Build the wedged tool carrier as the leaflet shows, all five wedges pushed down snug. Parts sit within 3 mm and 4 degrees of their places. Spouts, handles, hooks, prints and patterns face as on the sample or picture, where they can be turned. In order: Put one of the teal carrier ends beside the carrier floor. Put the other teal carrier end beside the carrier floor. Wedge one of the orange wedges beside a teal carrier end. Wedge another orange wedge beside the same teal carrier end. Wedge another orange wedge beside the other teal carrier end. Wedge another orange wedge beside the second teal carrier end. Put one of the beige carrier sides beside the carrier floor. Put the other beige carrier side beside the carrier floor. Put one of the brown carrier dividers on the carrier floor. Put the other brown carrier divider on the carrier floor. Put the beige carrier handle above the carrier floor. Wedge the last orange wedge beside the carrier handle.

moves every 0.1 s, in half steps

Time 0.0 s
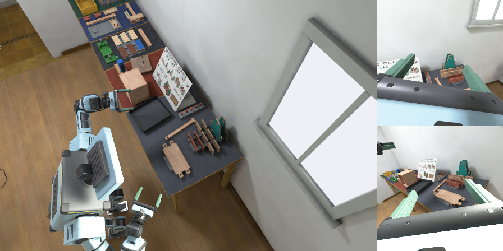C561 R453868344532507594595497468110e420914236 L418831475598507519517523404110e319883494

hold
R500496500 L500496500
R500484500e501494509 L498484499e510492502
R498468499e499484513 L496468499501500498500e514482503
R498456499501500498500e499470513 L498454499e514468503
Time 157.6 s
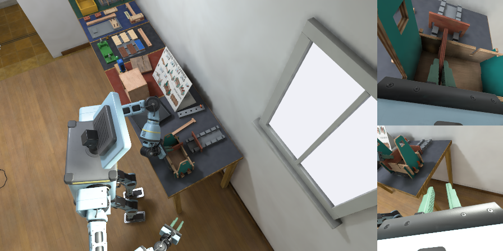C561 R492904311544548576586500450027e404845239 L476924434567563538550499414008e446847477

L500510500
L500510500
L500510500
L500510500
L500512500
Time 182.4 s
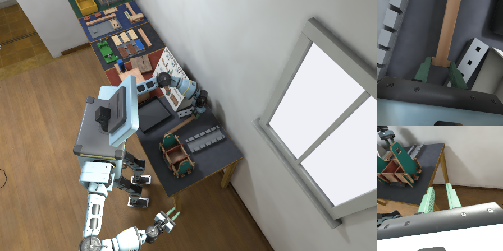C561 R487904325557548566575500434027e387845270 L515933506474594479439501579041e461848526

L500480500
hold
hold
hold
R500478500 L486480498498496502500
R502452500 L474456498497494504500
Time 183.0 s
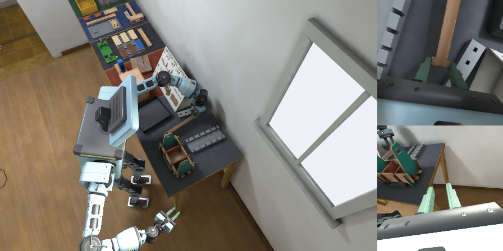C561 R487902325557548566575501434027e387844270 L514930506473594478438501578041e459845528

R500432500 L462432497495490505500
R500426502 L453422491495488507500
R502438500 L454414485495486507500
R502458500 L458412480495484507500
R500480500 L464412471495480505500
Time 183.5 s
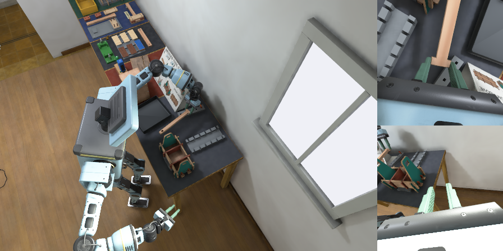C561 R487886325557548566575500434027e382842270 L502908503472592471429501570041e448833540

L467416459495476503500
L475424448498472502500
L482436439500470502500
L491452434502468500500
L499468435504468499500
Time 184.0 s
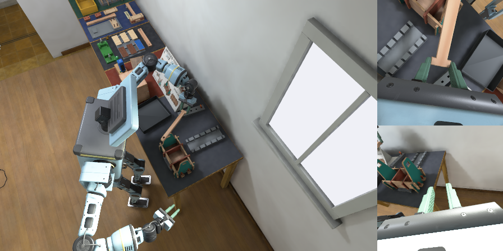C561 R487885325558548566575500434027e382842271 L496889488480591464413500549041e441826545

L503478438507470497500
L504486444507472497500
L504490458507480497500
L502494472504486499500
L500498486
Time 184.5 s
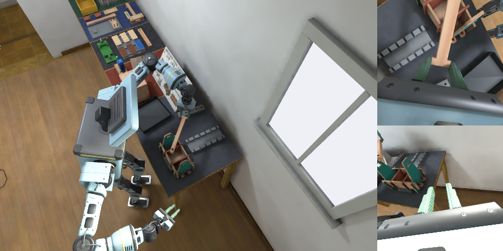C561 R487885325558548566575500434027e382842271 L497886475491594466404500528041e444821541

hold
hold
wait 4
R500500498
hold
hold
